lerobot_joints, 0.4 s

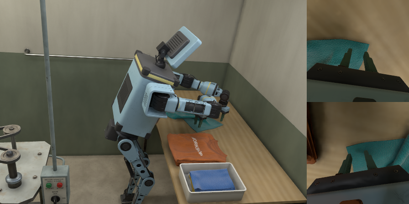R joints 102 8 -106 90 83 -73 63, 433 18 849, -1 0 -100, -35 94 1, 38. L joints 94 0 -79 32 72 -81 -120, 642 92 851, 1 0 -100, 48 -88 1, 36. Torso joints 460. Base. Camera -372 -1667 1981, 22 85 -47, 97 -20 11
{"right_j1.pos": 102.5, "right_j2.pos": 8.1, "right_j3.pos": -105.7, "right_j4.pos": 89.8, "right_j5.pos": 83.3, "right_j6.pos": -73.4, "right_j7.pos": 63.0, "right_grip.pos": 34, "left_j1.pos": 93.6, "left_j2.pos": 0.4, "left_j3.pos": -78.9, "left_j4.pos": 31.7, "left_j5.pos": 72.2, "left_j6.pos": -81.4, "left_j7.pos": -120.5, "left_grip.pos": 32, "t1.pos": 460.4, "forward.pos": 0.0, "left.pos": 0.0, "turn_left.pos": 0.0}

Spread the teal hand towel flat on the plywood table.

{"right_j1.pos": 99.8, "right_j2.pos": 7.9, "right_j3.pos": -107.0, "right_j4.pos": 87.9, "right_j5.pos": 80.8, "right_j6.pos": -71.3, "right_j7.pos": 61.3, "right_grip.pos": 34, "left_j1.pos": 92.0, "left_j2.pos": -4.1, "left_j3.pos": -78.8, "left_j4.pos": 22.9, "left_j5.pos": 71.3, "left_j6.pos": -77.7, "left_j7.pos": -124.7, "left_grip.pos": 32, "t1.pos": 460.4, "forward.pos": 0.0, "left.pos": 0.1, "turn_left.pos": 0.0}
